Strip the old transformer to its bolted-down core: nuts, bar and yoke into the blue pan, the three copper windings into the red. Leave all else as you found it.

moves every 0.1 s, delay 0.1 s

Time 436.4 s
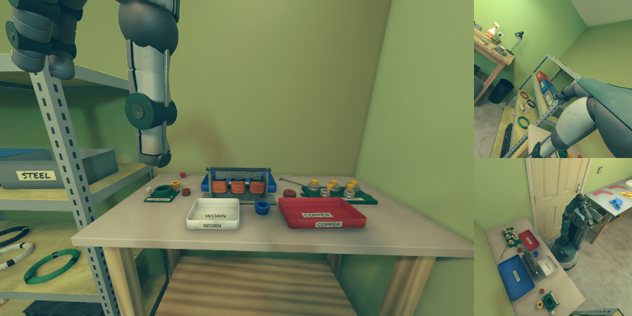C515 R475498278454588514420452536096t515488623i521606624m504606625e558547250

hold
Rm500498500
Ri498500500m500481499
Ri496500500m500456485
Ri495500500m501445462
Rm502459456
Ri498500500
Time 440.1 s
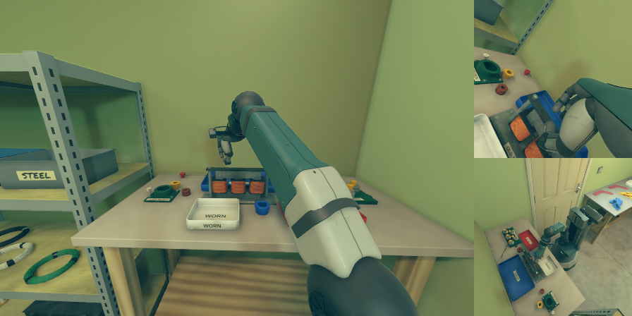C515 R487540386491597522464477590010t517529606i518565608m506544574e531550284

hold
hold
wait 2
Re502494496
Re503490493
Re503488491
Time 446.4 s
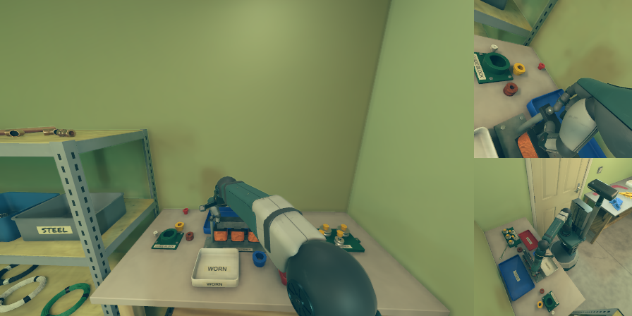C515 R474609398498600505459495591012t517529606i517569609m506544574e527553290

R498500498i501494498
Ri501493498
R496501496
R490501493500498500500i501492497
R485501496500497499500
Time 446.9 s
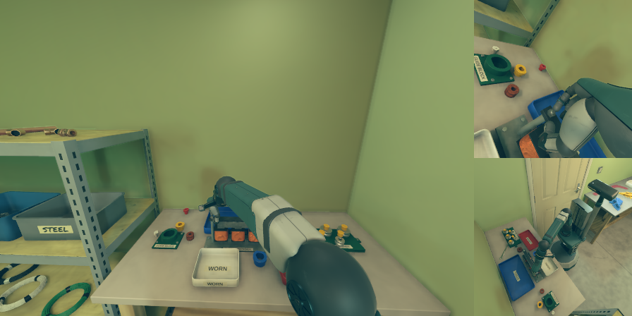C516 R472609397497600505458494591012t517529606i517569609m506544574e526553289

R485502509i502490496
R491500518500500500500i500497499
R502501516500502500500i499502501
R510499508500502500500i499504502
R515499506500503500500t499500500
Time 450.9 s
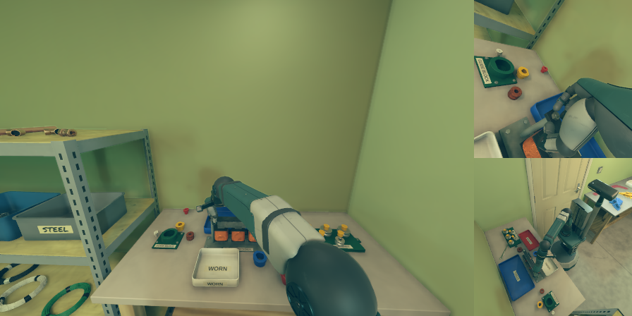C515 R471608396497600505457494590013t517528607i517569609m506543574e527553289

R500501498
R497500497499499500500i501491497
R492499506
R488500517i499503501
R494501520500500500500i499505502
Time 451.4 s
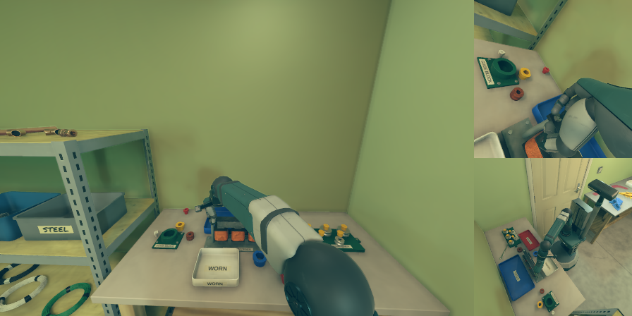C515 R469608398498600504456495590008t517529607i518559606m506543574e524555293

R506500513501502500500i499505502
R513499507
R516499506500503500500
R517500499t495502499i500501500
R515501487
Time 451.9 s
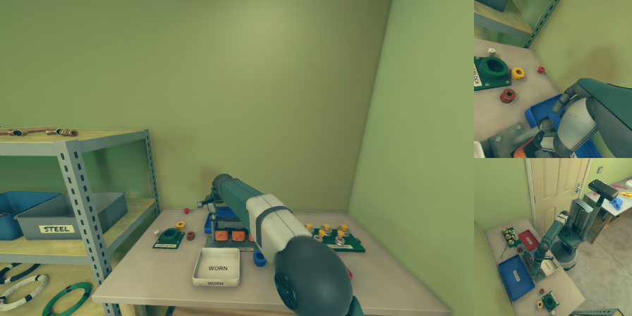C515 R473608403498600505459495591012t521527607i518564608m506543574e526556295

R503500480500499500500
R491498484500498500500
R488501492500497500500
Ri501494498
R497502496i501493498
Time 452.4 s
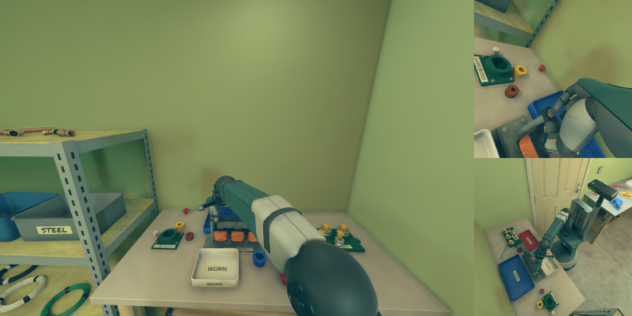C515 R472608397498600505457494590013t517529606i517570609m506543574e527553289

R500502498499500500500t501500500
Ri502491496
Ri502490496
Ri502490496
Ri501490496
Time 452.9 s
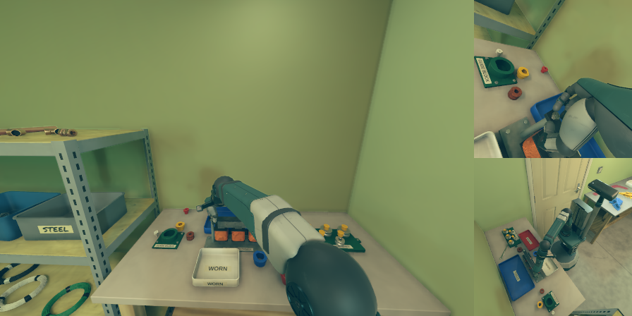C515 R471608396498600505457495590011t518529606i518568608m506543574e526553289

R499500497
R495500499500499500500
R490500509i500502501
R489500520i499505502
R498500519500501500500i499505502
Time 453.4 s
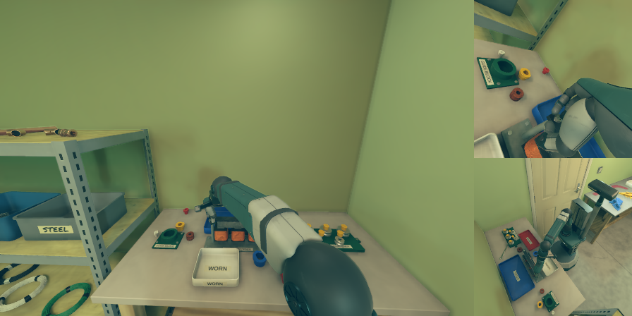C515 R468608398498600505456495590008t518529606i519560605m506543574e524556294

R509500511500502500500i499504502
R514498506500503500500
R516500505500503500500t497500500
R516501495
R514502484
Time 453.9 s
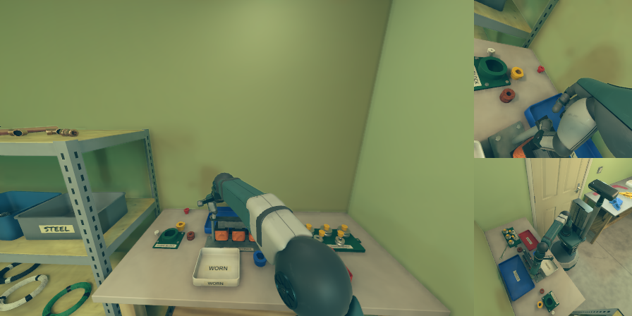C515 R473608403498600504460495591012t521528607i518565608m506543574e526555294

R500500481500499500500t497501500
R489499487500497500500t499500500
R488501493i501497499
R491501494t501500500i501494498
Ri501493498
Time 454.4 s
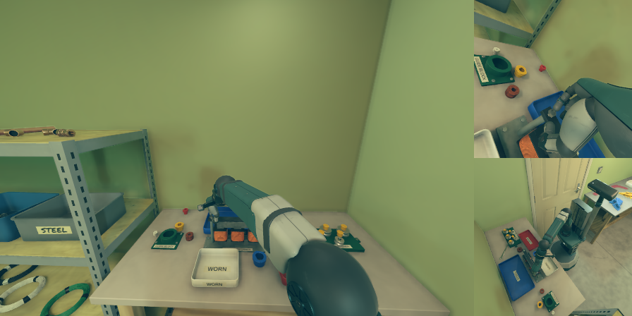C515 R472608396498600505457495590013t517529606i517570609m506543574e527553289

Ri501492497
R502501499i501492497
hold
R501501503
R497501509
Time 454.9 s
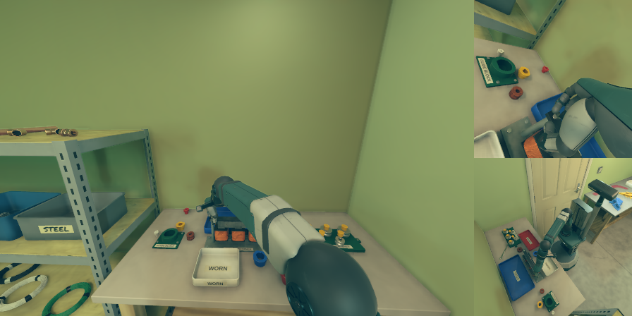C515 R471608396498600505457495590009t518529606i518562606m506543574e526553290

R497502513
R500502510i499501501
R503500504i499503501
R503500500
R502501500500501500500i500503501
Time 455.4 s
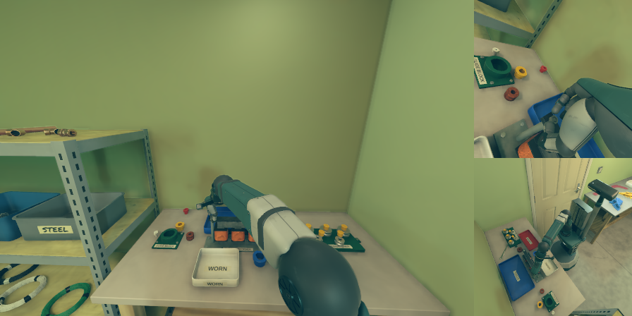C515 R471609400498600504457495590009t518529606i518563607m506543574e525555293

hold
R501500500
hold
hold
Rt500505500i500495500
R500500500
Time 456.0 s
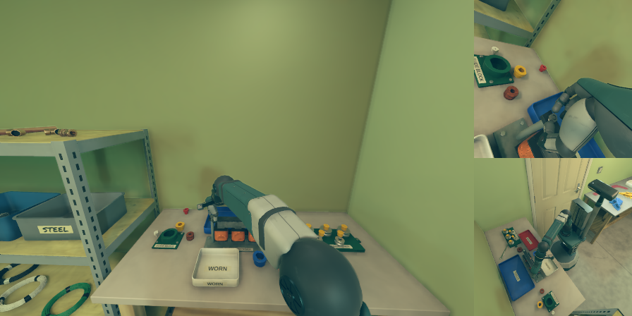C515 R471609400498600504458495591009t518530607i518564608m506543574e525555293

Ri500495500
Rt500502500i501495500
Ri501495500
Rt500498500i500499500
Rt500501498i500497498m500500499
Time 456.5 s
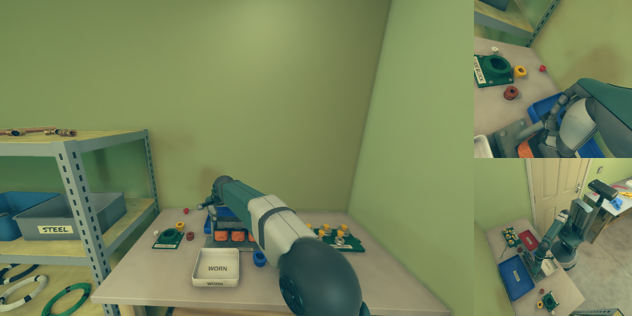C515 R471609400498600504458495591003t518533607i519559609m506543574e525555293

Rt501505497i501494496m500500497
Rt501508496i502491495
Rt501506497m500500497
R500499499t501508497i502491496m500500497
R500498499m500500497
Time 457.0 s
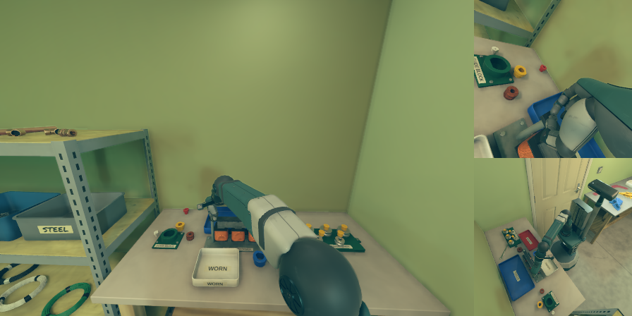C515 R471609400498600504458495591001t518535605i519557607m506544570e525555293

R500496499m500500497
R500496500i500491495m500500497
R500495500m500500497
R501495500
R501493500m500500497
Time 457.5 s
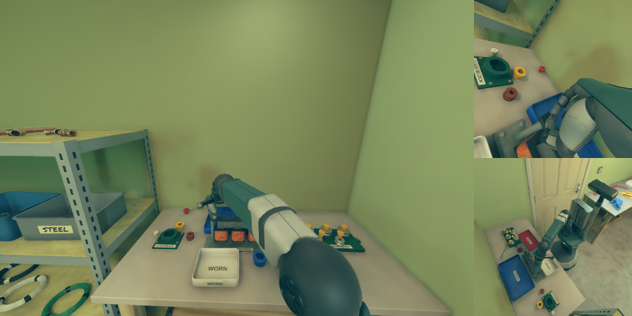C515 R471607400498600504458495591001t518535606i518557608m506544566e525555293

R500492500
R500491500
R500492499m500501499
hold
R500498500
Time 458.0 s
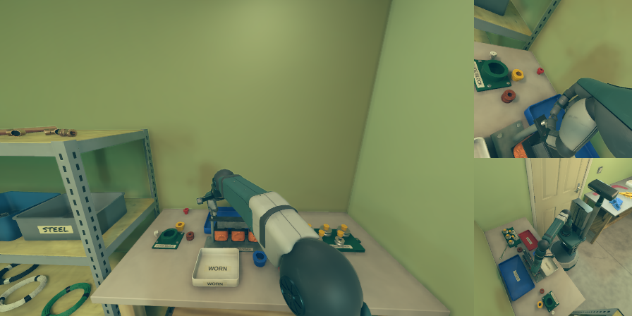C515 R471603400498600504458495591001t518535606i518557608m506544563e525555293

hold
hold
R507500505500502500500
R516499510500503500500
R526499516500505500500
R534498520500507500500
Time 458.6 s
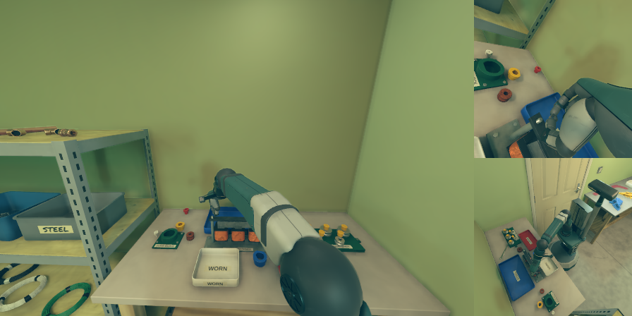C515 R476603403498600504461495592001t518535606i518557608m506545563e527555294

R541498524500508500500
R546498527499509500500
R548498528499509500500
R549498528499509499500
R549497528500509500500
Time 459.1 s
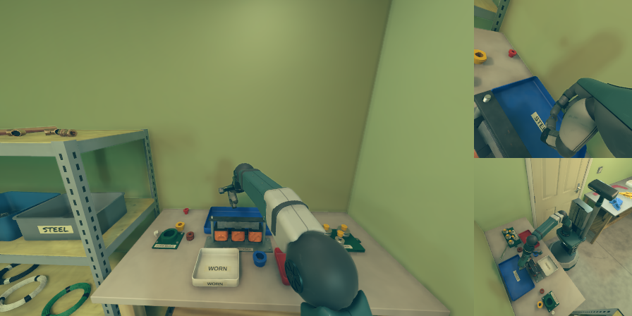C515 R498602416499600503476497597001t518535606i518557608m506545563e531559302

R548498528500509500500
R548499528500508500500
R548502528500508499500
R544513525500507500500
R537527521500506500500
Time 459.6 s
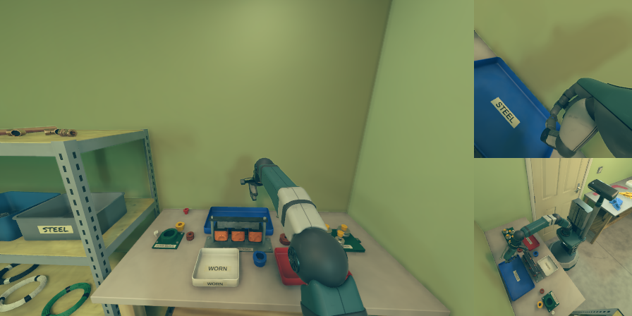C515 R522602430500600502491498600001t518535606i518557608m506545563e537568315

R524540513500504500500
R512549506
R504552502
R502551501
R501544500
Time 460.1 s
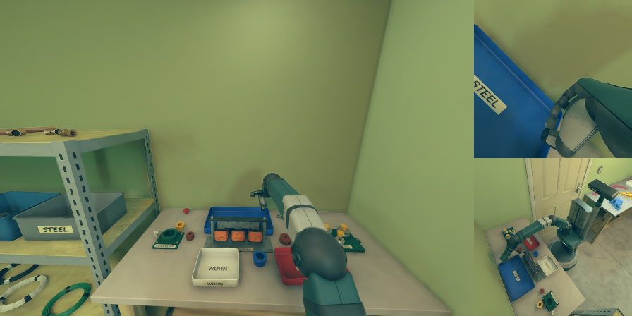C515 R531625435500600502496498600001t518535606i518557608m506545563e540571317

R500535499
R500525499
R500517500
R500508500
hold
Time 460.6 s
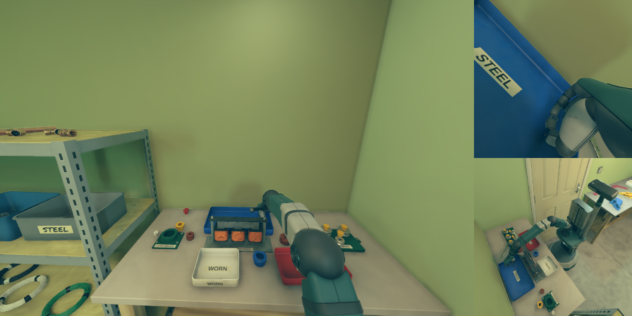C515 R531640435500600502496498600001t518535606i518557608m506545563e540572318

hold
Rt501506497i501494497
Rt500502499i500498499
Rt500499500i500501500
Rt500497501i500503500
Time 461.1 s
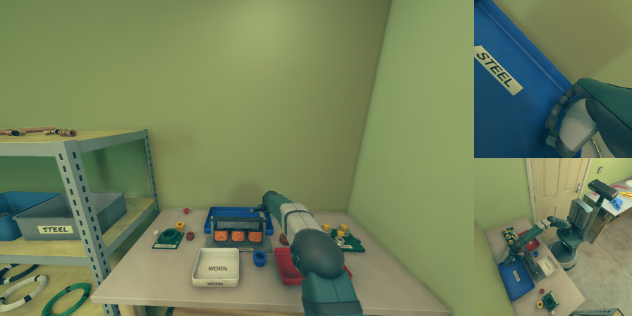C515 R531641435500600502496498600002t518534606i518558608m506545563e540572318

Rt500495500i500504499
Rt500493501i499507499m500499505
Rt500497500i499505500m500500506
Rm500500506
Rm500500506
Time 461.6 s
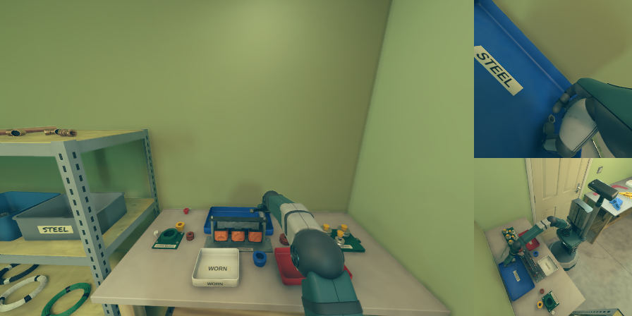C515 R531641435500600502496498600012t518528607i517565608m506544569e540572318

Rm500499505
hold
Rm500500502
hold
R501499500
R501492500
R500484500
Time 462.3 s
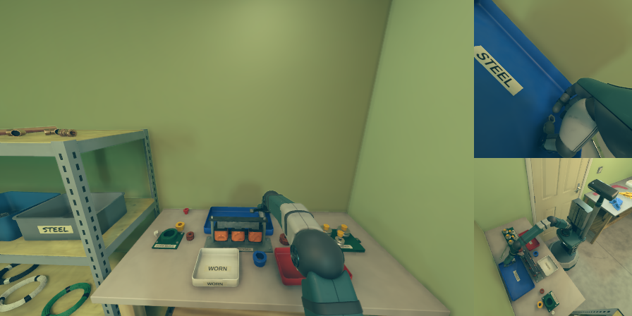C515 R531640435500600502496498600011t518528607i517565608m506543574e540572318

R500476500
R500470500
R500461500
R500453500
R500448500
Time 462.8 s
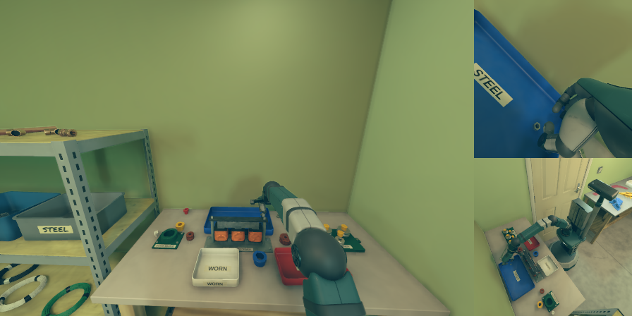C515 R531624435500600502496498600011t518528607i517565608m506543574e540570317

R500447497
R500452487
R499459474
R499475459501499500500
R498491449
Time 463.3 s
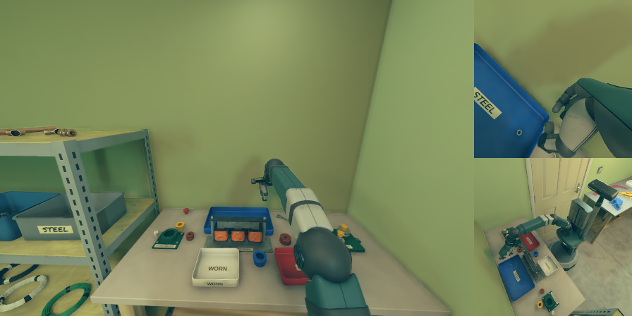C515 R531599428500600503496497600011t518528607i517565608m506543574e540562307

R498499445501499500500
R498503447501499500500
R498509453
R499515462
R499519479
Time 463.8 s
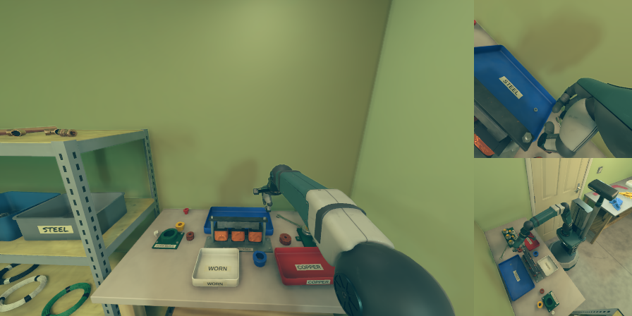C515 R530601401500600506494494600011t518528607i517565608m506543574e541548280

R499518492
R500511499500500500500
hold
hold
hold
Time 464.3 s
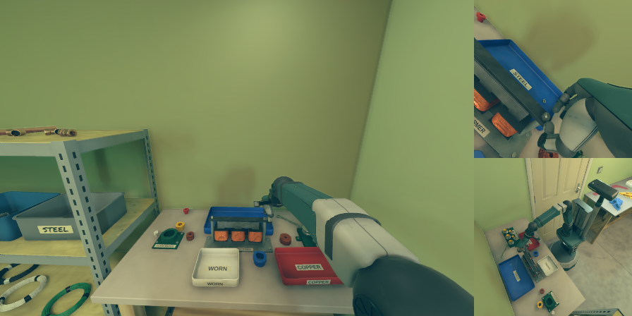C515 R530607397499600506494494600011t518528607i517565608m506543574e541548278

R503505500
R505509499
R505507496499501500500
R502502493
R496500494500499500500
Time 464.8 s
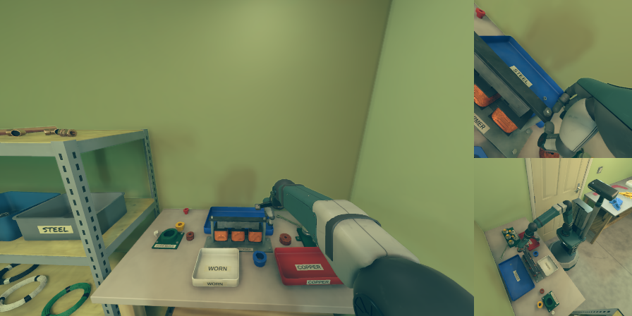C515 R531609396500600505495495600011t518528607i517565608m506543574e541547277

R491500497500498500500
R491500499500498500500
Ri501497499
R497501499
R500501499i501494498
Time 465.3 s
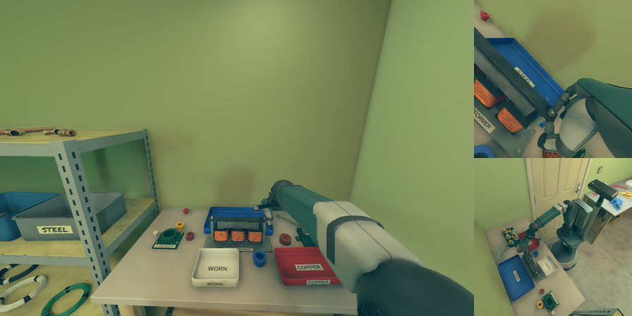C515 R529609395500600505493495600013t518528606i517569609m506544574e541547276

R498501498i501493498
R492501497500498500500
R486500498500497500500i501492498
R487501509
R494500520i501492497
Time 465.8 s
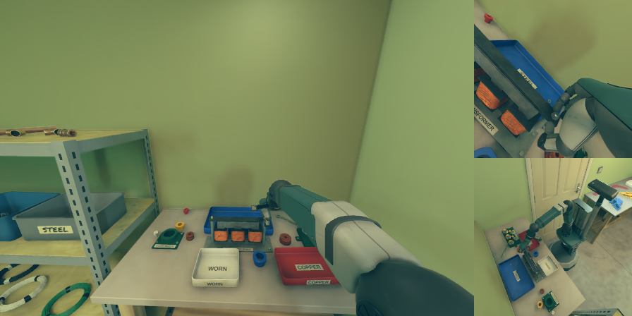C515 R525609395499600505491495599010t518528606i518564608m506544574e540548278

R504501518500501500500i500501500
R511500507500502500500i500503501
R515499501500503500500i499504501
R517500500500503500500t497501500
R513501490
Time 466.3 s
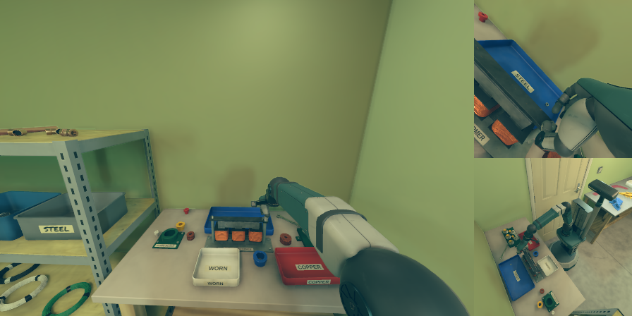C515 R529609401500600504494496600012t524526607i518564607m506544574e541549282

R507501481t494503498
R495499482500499500500t498501499
R488499492500497500500
R483501498500496500500
R479501500500496500500t501500500i501496499
